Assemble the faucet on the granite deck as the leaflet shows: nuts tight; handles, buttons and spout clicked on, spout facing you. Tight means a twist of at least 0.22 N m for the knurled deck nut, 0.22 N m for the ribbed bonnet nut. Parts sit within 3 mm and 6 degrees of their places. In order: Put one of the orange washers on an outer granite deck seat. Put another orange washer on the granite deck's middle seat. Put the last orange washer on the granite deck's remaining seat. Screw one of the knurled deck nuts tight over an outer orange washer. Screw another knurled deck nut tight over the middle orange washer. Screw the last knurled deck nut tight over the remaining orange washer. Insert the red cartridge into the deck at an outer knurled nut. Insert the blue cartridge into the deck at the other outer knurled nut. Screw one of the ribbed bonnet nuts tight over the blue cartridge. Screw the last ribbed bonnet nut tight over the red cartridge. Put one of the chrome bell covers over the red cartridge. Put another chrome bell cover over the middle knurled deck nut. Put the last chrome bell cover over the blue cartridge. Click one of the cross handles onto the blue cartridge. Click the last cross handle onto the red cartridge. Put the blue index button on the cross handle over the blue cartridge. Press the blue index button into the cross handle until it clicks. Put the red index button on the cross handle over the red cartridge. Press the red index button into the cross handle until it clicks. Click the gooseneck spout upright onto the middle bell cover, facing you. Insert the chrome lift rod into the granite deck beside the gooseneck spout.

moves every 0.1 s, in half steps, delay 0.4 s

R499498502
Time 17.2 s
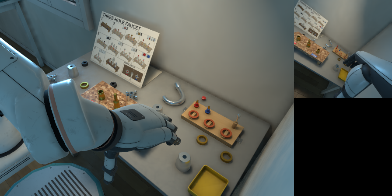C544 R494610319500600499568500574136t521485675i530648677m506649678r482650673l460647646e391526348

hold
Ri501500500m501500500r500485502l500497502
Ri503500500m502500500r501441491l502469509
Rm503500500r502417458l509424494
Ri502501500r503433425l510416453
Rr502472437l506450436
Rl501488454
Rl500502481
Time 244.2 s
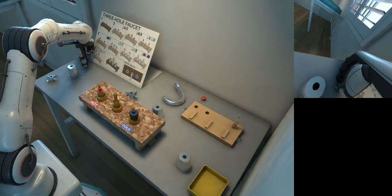C544 R404684519500600500467500594046t521533677i534600678m509600678r486557594l470555584e408581394

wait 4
Rt500502500i500499500m500498500
Rt500505500i500496500m500495500
hold
Rt500505500i500496500m500495500
R499498497t500505500i500496500m500495500
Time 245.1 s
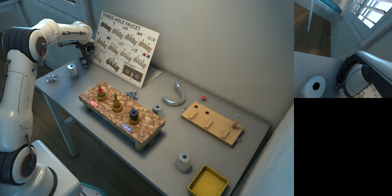C544 R404685519500600500467500594045t521533677i534600678m509600678r486557594l470555584e408582395

Ri500496500m500495500
Rt500505500i500496500m500495500
Rt500500499i500496500m500501500
Ri500495500
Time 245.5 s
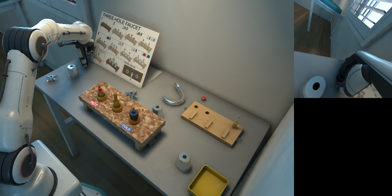C544 R404685519500600500467500594035t522538677i534595678m509593678r486557594l470555584e408581395

Rt500505499i499500500m500497499
Rt501510498i499499499m499494498r500501498l500500498
Rm499495499r500500496l501500496
Rt501510498i500496499r500500496l501501496
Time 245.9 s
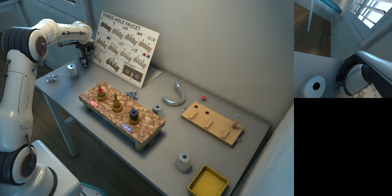C544 R404685519500600500467500594031t521539677i534591678m509591678r486557594l470555584e408581394

Rt500510498m500495498r500500496l501501496
Rr500500496l501501496
Rm500494498r500501496
Rr500501496l500501497
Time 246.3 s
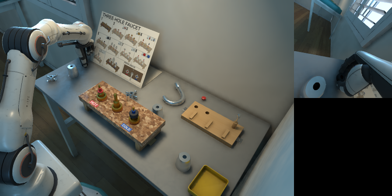C544 R404685519500600500467500594029t522541676i533591678m508590678r486557591l470556581e408581394

R501496498t500510498i499495499r499501496l500501497
R502480496r499501496l500501497
R503464495500502500500t500511498r499501497l500501497
R505458485500504500500r500502498
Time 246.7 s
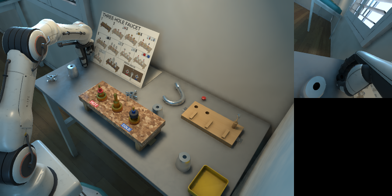C544 R404685519500600500467500594028t522541676i534591678m509590678r486558586l471557577e408581394

R512462470500506500500m500494498r500502498l500501499
R525460445500510500500t500512497m500493498
R535454424500512500500t500513497r499502499
R539452410500514500500i499494498
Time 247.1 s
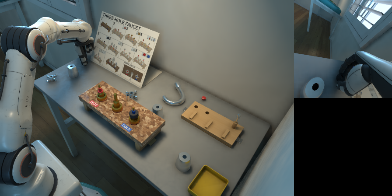C544 R404680519500600500468500595028t521541677i534591678m509590678r486559581l469559573e408580393

R541454407498514499500m500493497
R542456405496514500500
R542456405496514500500
R544456406496512500500
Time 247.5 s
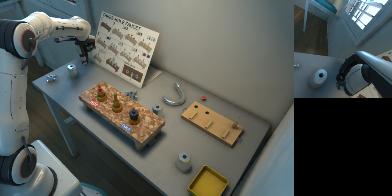C544 R410672506500600501475499597028t521541677i534591678m509590678r486561580l469559572e408570382

R544456406496514498500
R542456405496514498500
R541458407496514500500
R545456404496514500500
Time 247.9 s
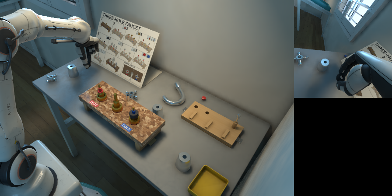C544 R419662486500600502486498599028t521541677i534590678m509590678r485561580l469559572e408559363

R544456406496514500500
R544456406496514500500
R544458406496514498500
R545458404496514498500
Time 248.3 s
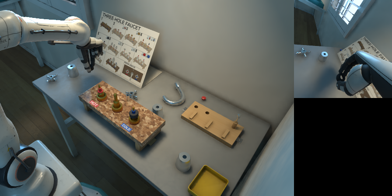C544 R429653466500600502498498600028t521541677i534590678m509590678r485561580l469559572e404553343

R541460407496514500500
R540466415496512500500
R534472425496510500500
R527486444496508500500
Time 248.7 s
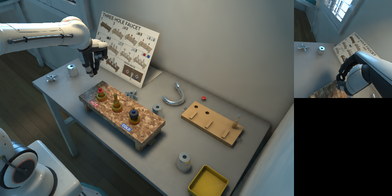C544 R438644446500600502509498600028t521541677i534590678m509590678r485561580l469559572e397551324

R518500464496506500500
R509516482
R504524495496502498500
R502520501
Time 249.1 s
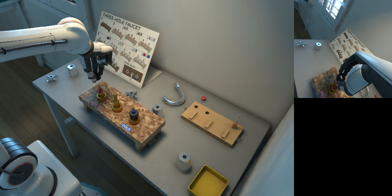C544 R446637428500600502518498598028t521541677i534590678m509590678r485561580l469559572e388554312

R500508500
hold
R501500498
hold
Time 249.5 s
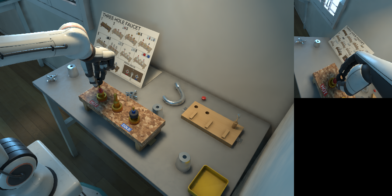C544 R448641425500600500520500598028t521541677i534590678m509590678r485561580l469559572e386554311

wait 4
R500500500t502513497i499495499
hold
R500500500
hold
hold
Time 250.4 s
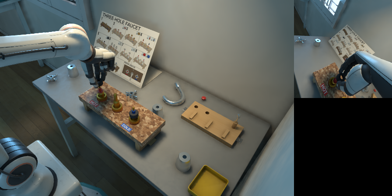C544 R448642425500600500520500598028t521541677i534590678m509590678r485561580l469559572e386554311

R500502500
R502506501
R502508501
R502510501
R500510500
R500510500
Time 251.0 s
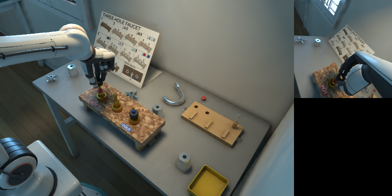C544 R448642425500600500520500598028t522541677i534591678m509590678r485561580l469559572e386554311

R501510498
R501512498
R501512498t500513497m500493497
R501510498
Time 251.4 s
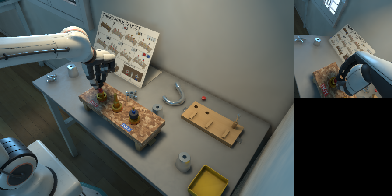C544 R448644426500600500520500598028t522541677i534591678m509590678r485561580l469559572e387554312

R500510500
R500510500
R500510500
R501510498
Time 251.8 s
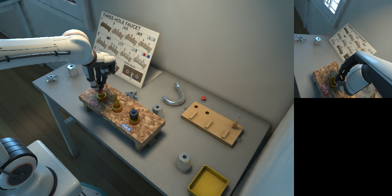C544 R448647426500600500520500598028t522541677i534590678m509590678r485561580l469559572e388553313

R499512497
R501512498
R500510500
R500508500
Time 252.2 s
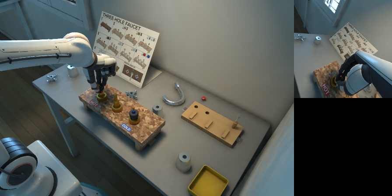C544 R448649426500600500520500598028t522541677i534590678m509590678r485561580l469559572e388553313

R501508498
R501506498
R500506500
R500506500
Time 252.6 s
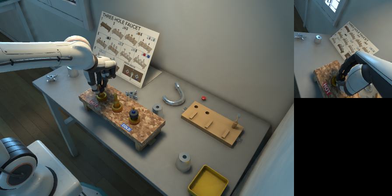C544 R448652426500600500520500598028t522541677i534590678m509590678r485561580l469559572e389553314

R500506500
R500508500
hold
R500500500
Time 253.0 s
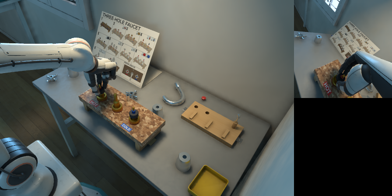C544 R448653426500600500520500598028t521540677i533590678m509589677r485561580l469559572e389553314

hold
hold
hold
hold
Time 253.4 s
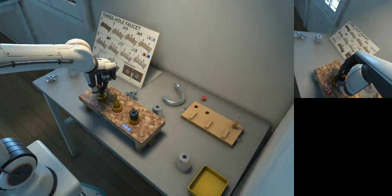C544 R448654426500600500520500598028t521540677i533589678m509589677r485561580l469559572e389553315

hold
Rt499511497i500497499m500495499
Rt500504499i500499500m500498500
Rt500499500i500501500m500501500
Rt500499500
Rt500499500i500502500m500502500
Rt500498500i500503500m500503500
Rt500496500i500505500m500506500r500499501l500499501
Rt500495500i500506500m500506500r500497504l501498505
Rt500498499r500499504l500498504
Rm500502500r500498509l501498507
Rt500501500l501499505
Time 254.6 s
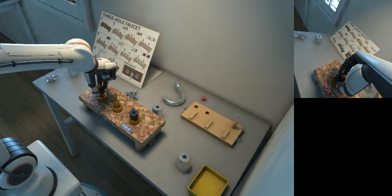C544 R448654426500600500520500598033t521537677i534592678m509592678r485561580l469559572e389553315

R500502500r500500505l501500504
R498506499r500500503l501500502
R476506504r500500503l500500502
R454502507l500500502
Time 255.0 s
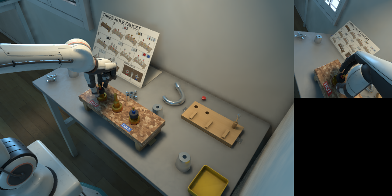C544 R448654426500600500520500598042t521534676i534598678m509598678r486559586l469557578e389553315

R460498491r500499502l501500502
R482498473l501499501
R519498476l501499501
R551498487
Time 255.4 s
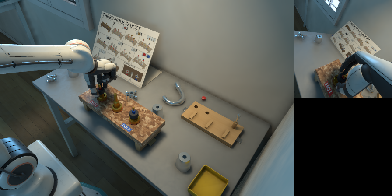C544 R446655426500600500520500598042t521534677i534598678m509598678r486558592l469556582e389553314

R567500486
R562502482m498492498
R545502513
R519502552i498493499m500499500
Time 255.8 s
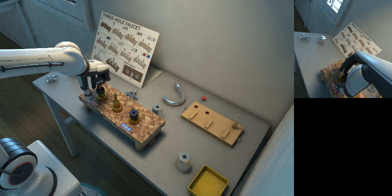C544 R442655423501600501520499598045t521534677i534598678m510604679r486557594l470555584e386554309

R486500547m501502501
R459498516i500499500
R447496508i500501500
R447498517t508506499
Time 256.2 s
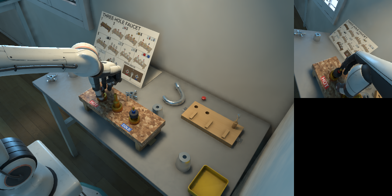C544 R454655423500600500520500598043t521534677i534600678m508597677r486557594l470555585e389553317

R458498491t508510499i500501500
R470498452t505510499
R506498452t500502500
R543500476t498499500
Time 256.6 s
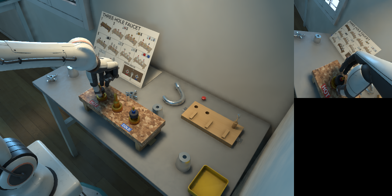C544 R448655429500600499520500598049t516527677i533598678m509598678r486557594l470555585e392552317

R565502485t498498500m499495498
R564502482m499492498
R544500515i499496500
R519500552i499493499m500499500
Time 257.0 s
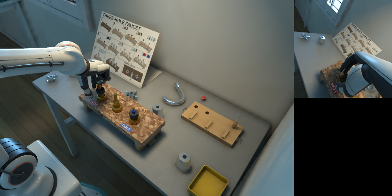C544 R442654424501600501520499598042t524537676i533599678m510603679r486557594l470555585e386554309

R487500545m500501500
R460500514i500499500
R446498509i500501500
R447500518t507505500
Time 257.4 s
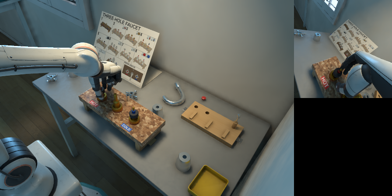C544 R454655423500600501520500598042t522535676i534600678m509597677r486557594l470555585e389553317

R455500491t507509499
R471498450t504510499
R507498450t500502500
R545498477t499499500
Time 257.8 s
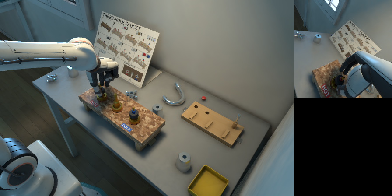C544 R448655429500600499520500598049t516527677i533598678m509598677r486557594l470555585e391552317

R564502487t498498500
R564502482m499492498
R545500513
R519502552i499493499m500500501
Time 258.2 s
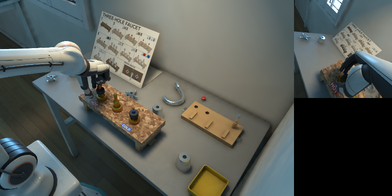C544 R442655423501600501520499598043t523537676i533598678m510603679r486557594l470555585e386554309

R486502547i500497500
R460500514i500499500m500501500
R447496508i500501500
R447498518t508505500
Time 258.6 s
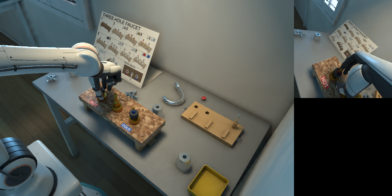C544 R454655423500600501520499598042t521535676i534600678m509597677r486557594l470555585e389553317

R457498492t508509500
R470498452t505510499
R507498450t500502500
R543500476t498499500
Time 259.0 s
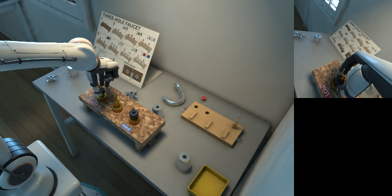C544 R448655429500600499520500598049t516528677i533598678m509598678r486557594l470555585e391552317

R564502487t498498500
R564502482m499493498
R545500513i499496500m500496499
R519500552i499493499m500499500
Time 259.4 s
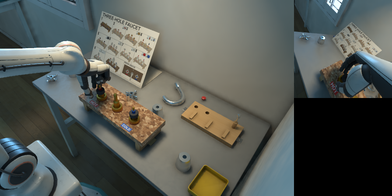C544 R442654423501600501520499598043t524537676i533599678m510604679r486557594l470555585e386554309

R487502545i500497500m500501501
R460500514i501500500
R446498509i500501500
R446500518t507505500
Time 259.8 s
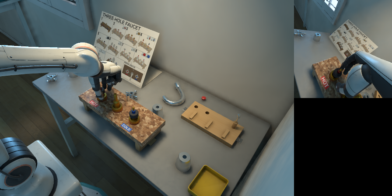C544 R453655422500600500520500598044t522535677i534603678m509598677r486557594l470555585e389553317

R456500490t507510500
R470498452t504510499
R506498452t500502500
R545498477t499499500
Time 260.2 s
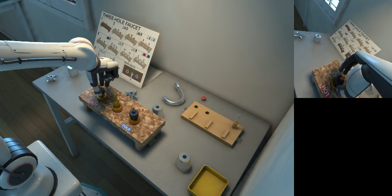C544 R448655429500600499520500598050t516527677i534598678m509598678r486557594l470555585e392552317

R565502485t498498500m499495498
R564502482m499492498
R545500513
R519502552i499493499m500499500
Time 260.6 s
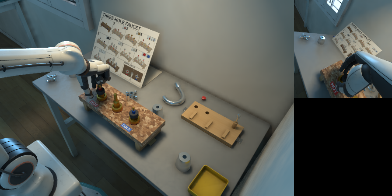C544 R442655424501600501520499598042t523537677i534598678m510603679r486557594l470555585e386554309

R487502545m500501500
R459500516i500499500m500502500
R446496509i500501500
R446498518t507505500
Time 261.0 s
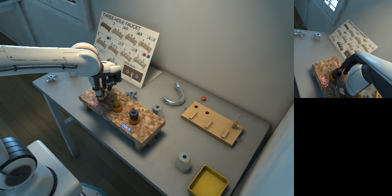C544 R454655423500600501520499598042t521535677i534600678m509597678r486557594l470555585e389553317

R458500491t508509499
R471500450t505510499
R505498449t501503499
R545498477t498499500
